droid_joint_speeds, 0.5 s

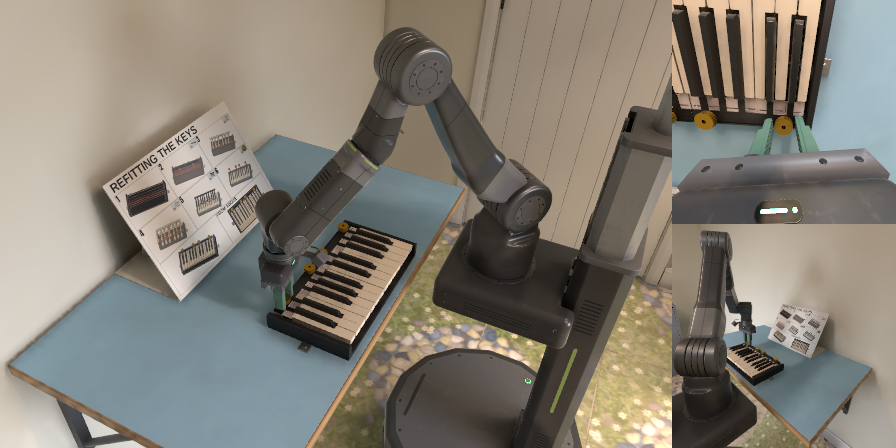R joints -50 46 89 0 46 -139, 429 336 60, 0 -1 -100, -15 99 -1, 31. Torso joints 456. Base. Camera -75 1109 1004, 35 -70 -63, -89 -45 1

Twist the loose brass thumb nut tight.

[0.00, 0.00, 0.00, 0.00, 0.00, 0.00, 1.00, 0.000, 0.000, 0.000, 0.000]
